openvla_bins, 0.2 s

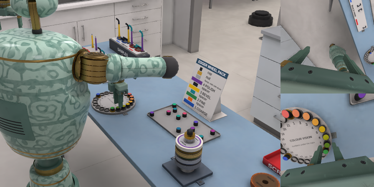R -106 46 1720, 0 88 47, 54 40 -74, 32. L -677 -338 1843, 0 88 47, 98 9 -18, 110. Base. Camera 911, 0 -88 -47

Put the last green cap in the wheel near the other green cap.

150 114 124 128 122 125 75 128 128 128 128 128 128 255 128 128 128
